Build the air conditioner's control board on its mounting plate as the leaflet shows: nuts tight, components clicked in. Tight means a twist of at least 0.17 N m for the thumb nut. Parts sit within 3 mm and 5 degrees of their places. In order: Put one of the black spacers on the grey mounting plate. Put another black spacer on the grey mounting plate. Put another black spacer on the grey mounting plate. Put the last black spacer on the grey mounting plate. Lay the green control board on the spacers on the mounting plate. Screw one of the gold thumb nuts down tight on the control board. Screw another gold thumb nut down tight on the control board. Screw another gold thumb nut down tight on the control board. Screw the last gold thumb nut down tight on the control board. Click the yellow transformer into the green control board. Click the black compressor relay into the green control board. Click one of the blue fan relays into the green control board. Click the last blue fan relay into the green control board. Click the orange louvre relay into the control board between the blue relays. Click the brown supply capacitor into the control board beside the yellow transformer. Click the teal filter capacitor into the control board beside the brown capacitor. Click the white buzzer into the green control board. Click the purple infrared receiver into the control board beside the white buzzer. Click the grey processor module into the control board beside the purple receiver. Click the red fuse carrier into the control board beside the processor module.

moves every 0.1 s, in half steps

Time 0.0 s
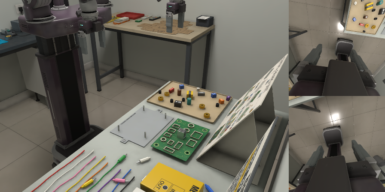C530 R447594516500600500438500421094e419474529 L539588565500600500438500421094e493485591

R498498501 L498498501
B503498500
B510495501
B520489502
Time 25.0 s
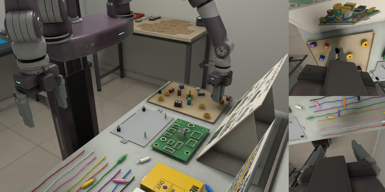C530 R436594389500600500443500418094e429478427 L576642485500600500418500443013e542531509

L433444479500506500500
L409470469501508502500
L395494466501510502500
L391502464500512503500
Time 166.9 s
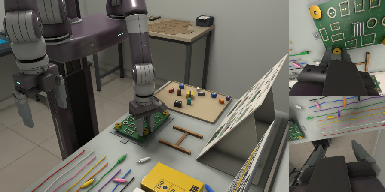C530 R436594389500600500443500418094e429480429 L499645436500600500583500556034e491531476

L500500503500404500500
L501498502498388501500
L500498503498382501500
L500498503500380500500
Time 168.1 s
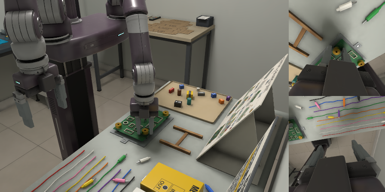C530 R436594389500600500443500418094e429480429 L499645436500600500400500494034e491531476

L500498503500380500500
L500498503500380500500
L500498503498380501500
L500498503498378501500
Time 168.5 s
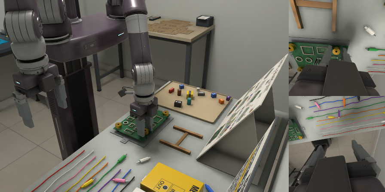C530 R436594389500600500443500418094e429480429 L499645436500600500442500418034e491531476

L500498503500378500500
L500498503501380502500
L500498503498380501500
L501498502498378501500
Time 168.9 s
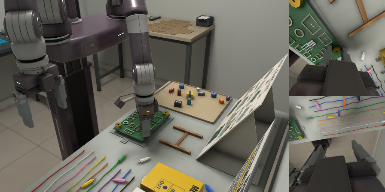C530 R436594389500600500443500418094e429480429 L499645436500600500517500401034e491531476

L500498503500380500500
L500498503500380500500
L500498503500382500500
L500498503500398500500
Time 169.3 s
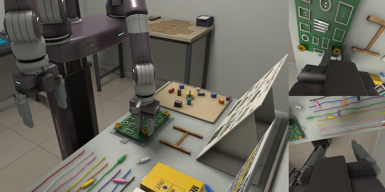C530 R436594389500600500443500418094e429480429 L499645436500600501591500459034e491531476

L500498503500422500500
L498498501500456500500
hold
L500498503
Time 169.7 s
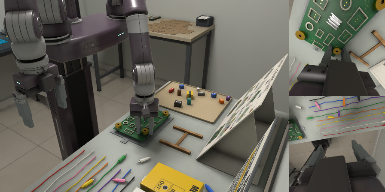C530 R436594389500600500443500418094e429480429 L499645436500600501599500486034e491531476

hold
L500498503499506498485
L500498503499530498500
L500498503500558500500
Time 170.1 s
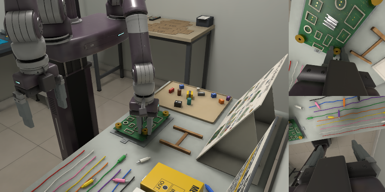C530 R436594389500600500443500418094e429480429 L499645436500600500596500471024e491531476

L500498503500588500500
L500498503500608500500
L500498503500616500500
L501498502500616500500
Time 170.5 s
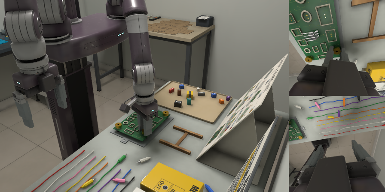C530 R436594389500600500443500418094e429480429 L499645436500600500547500412024e491531476

L501498502500618500500
L500498500500618500500
L500498500500618500500
L500498500500618500500
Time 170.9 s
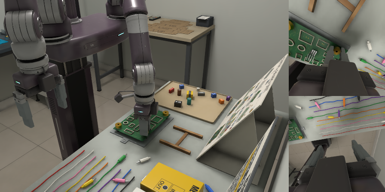C530 R436594389500600500443500418094e429480429 L499645436500600500463500407023e491531476

L500498500500618500500
L500498500500618500500
L500498500497618500500
L500498500497618500500
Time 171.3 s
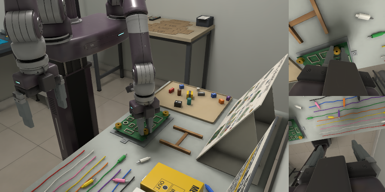C530 R436594389500600500443500418094e429480429 L499645436500600500405500469023e491531476

L500498500500618500500
L498498501500618500500
L498498501499618498500
L498498501499618498500
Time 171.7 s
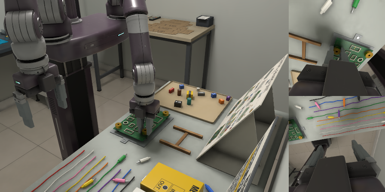C530 R436594389500600500443500418094e429480429 L499645436500600500415500553023e491531476

L498498501500618500500
L498498501500618500500
L498498501498618501500
L498498501498616501500
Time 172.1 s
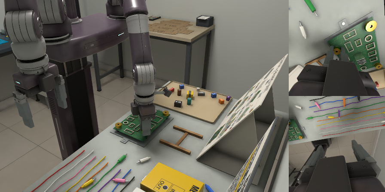C530 R436594389500600500443500418094e429480429 L499645436500600500485500599023e491532476

L498498501500618500500
L498498501499618498500
L498498501497618500500
L498498501498616501500
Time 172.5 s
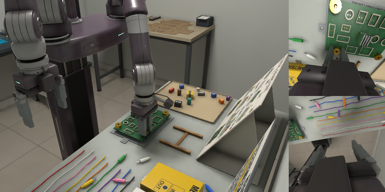C530 R436594389500600500443500418094e429480429 L499645436500600500567500575023e491532476

L498498501500598500500
L498498501500576500500
L498498501498542501500
L498498501498514501500
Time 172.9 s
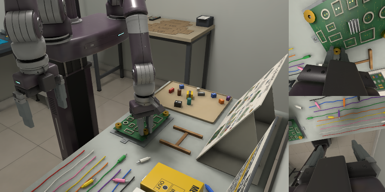C530 R436594389500600500443500418094e429480429 L499645436500600500593500537023e491532476

hold
hold
L498498501500480500510
L498498501500456500500
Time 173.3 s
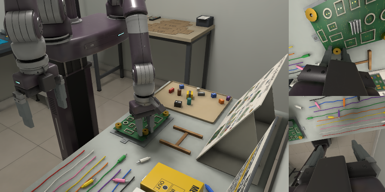C530 R436594389500600500443500418094e429480429 L499645436500600500591500542033e491532476

L500498503498426501500
L501498504498404501500
L501498504500388500500
L500498503500382500500
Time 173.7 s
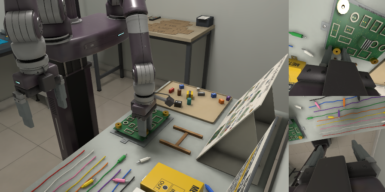C530 R436594389500600500443500418094e429480429 L499645436500600500536500593033e491531476

L498498501500380500500
L498498501500380500500
L500498503500380500500
L500498503498380501500
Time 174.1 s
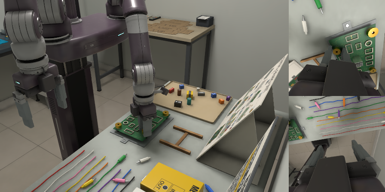C530 R436594389500600500443500418094e429480429 L499645436500600500450500587033e491532476

L500498503498378501500
L500498503501378502500
L500498503501380502500
L501498502500380500500
